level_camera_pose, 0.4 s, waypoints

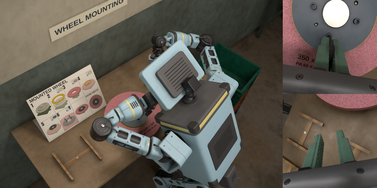R 197 1530 1253, 4 84 -54, -97 16 17, 24. L 93 1576 989, -19 96 18, 69 0 72, 6. Base. Camera 1733, 5 81 58, 100 -6 0
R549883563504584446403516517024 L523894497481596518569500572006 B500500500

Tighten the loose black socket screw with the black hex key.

L523894498481597518568500573000
